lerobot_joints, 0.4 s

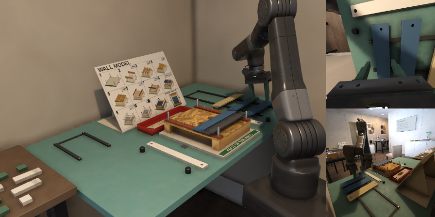R joints 25 36 80 -7 73 54, 463 -286 51, -19 -5 -98, 95 24 -19, 60. Torso joints 298. Base. Camera -444 788 534, 80 -48 -36, -53 -85 -5
{"j1.pos": 24.6, "j2.pos": 35.9, "j3.pos": 79.8, "j4.pos": -7.3, "j5.pos": 73.1, "j6.pos": 53.7, "grip.pos": 54, "t1.pos": 298.4, "forward.pos": 0.0, "left.pos": 0.0, "turn_left.pos": 0.0}

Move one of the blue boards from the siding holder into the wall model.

{"j1.pos": 24.6, "j2.pos": 37.2, "j3.pos": 81.0, "j4.pos": -7.3, "j5.pos": 70.7, "j6.pos": 54.5, "grip.pos": 54, "t1.pos": 298.3, "forward.pos": 0.0, "left.pos": 0.1, "turn_left.pos": 0.0}
